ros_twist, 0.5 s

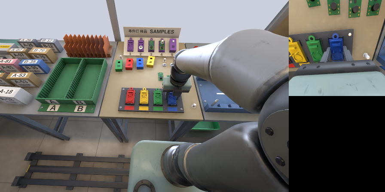R 320 33 20, 0 0 -100, 1 -100 0, 39. Camera 2 153 513, 54 3 -84, 5 -100 0

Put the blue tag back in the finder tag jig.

twist: {linear: {x: 0.001, y: 0.000, z: 0.016}, angular: {x: 0.00, y: 0.00, z: 0.00}}
gripper: {position: 0.054}
